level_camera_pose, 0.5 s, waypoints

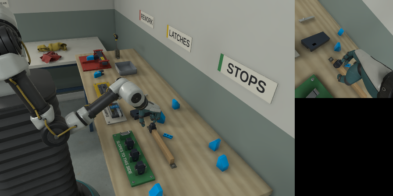R 18 625 812, -1 100 1, 77 0 64, 44, tips 15 18 124, 24 77 125, 7 77 125, -10 40 66, -22 39 59. Base. Camera 710, 1 52 85, 100 -2 0
R504656453499600501577500564044t500500500i500500500m500500500r500500500l500500500 B500500500

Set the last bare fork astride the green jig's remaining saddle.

R510658460500600500593500536044
